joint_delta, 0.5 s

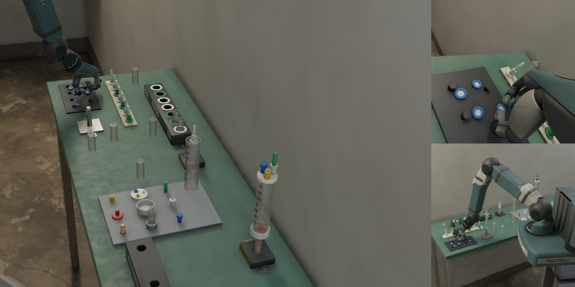R joints 42 56 109 -22 0, 470 -353 10, 0 0 -100, 74 -68 0, 5, tips 18 32 107, 18 60 108, 6 43 71. Torso joints 771. Base. Camera -1209 -820 980, 83 2 -56, 6 -100 6

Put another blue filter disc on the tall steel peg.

R552408590502499495t499504497i501495498m500500495 B500500500
